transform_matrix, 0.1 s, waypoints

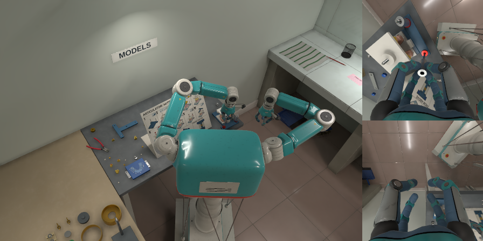R 352 -302 126, -1 0 -100, 17 99 -1, 33, tips 0 -23 123, 23 0 124, 0 23 123, -23 0 123. L 386 -83 113, 7 2 -100, -67 -74 -6, 12, tips 0 13 122, 13 0 122, 0 -13 123, -13 0 123. Base. Camera -794 192 1474, 64 0 -77, 2 -100 2
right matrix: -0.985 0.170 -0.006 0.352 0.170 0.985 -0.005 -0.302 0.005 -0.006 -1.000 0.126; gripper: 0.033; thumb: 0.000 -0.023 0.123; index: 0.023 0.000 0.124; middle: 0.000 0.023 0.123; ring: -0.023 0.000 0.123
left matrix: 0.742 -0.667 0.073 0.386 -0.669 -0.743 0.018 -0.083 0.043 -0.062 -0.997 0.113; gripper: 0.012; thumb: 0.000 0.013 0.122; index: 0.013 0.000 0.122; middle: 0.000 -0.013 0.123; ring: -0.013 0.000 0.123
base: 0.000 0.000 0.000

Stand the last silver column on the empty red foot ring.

right matrix: -0.986 0.166 -0.005 0.352 0.166 0.986 -0.005 -0.302 0.004 -0.005 -1.000 0.126
left matrix: 0.742 -0.666 0.074 0.386 -0.669 -0.743 0.017 -0.084 0.043 -0.062 -0.997 0.112; gripper: 0.001; thumb: 0.000 0.003 0.117; index: -0.002 0.002 0.114; middle: 0.000 0.002 0.114; ring: 0.003 0.002 0.114
base: 0.000 0.000 0.001
